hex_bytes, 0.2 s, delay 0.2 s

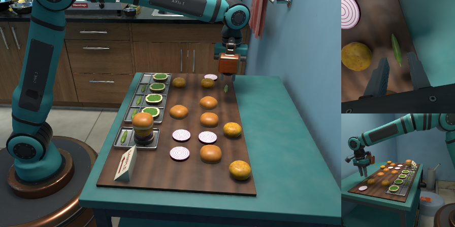R 206 453 934, 0 100 0, 97 -1 -22, 30. Base. Camera 518, -1 55 84, 100 1 0

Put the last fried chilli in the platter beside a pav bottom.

7F17F38C8800800800BA4800800800
